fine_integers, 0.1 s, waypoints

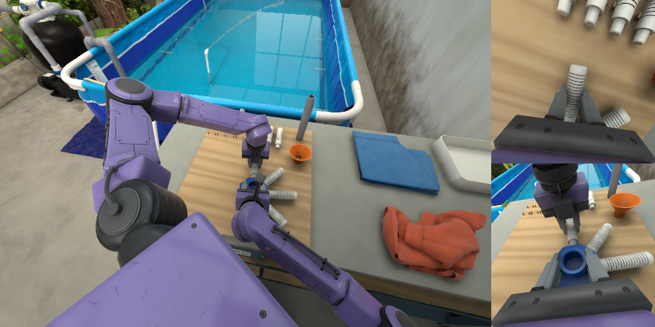R 357 292 95, 62 57 -55, 68 -73 0, 46. L 450 378 51, 8 7 -99, 68 -73 0, 26. Base. Head 47 53. Camera 101 55 677, 41 44 -80, 73 -68 0
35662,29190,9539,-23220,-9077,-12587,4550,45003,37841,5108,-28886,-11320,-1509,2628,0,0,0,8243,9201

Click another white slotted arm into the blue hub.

35631,29191,9609,-23185,-9093,-12563,3532,44328,37424,5129,-28944,-11262,-1497,28,1,0,-15,8227,9188
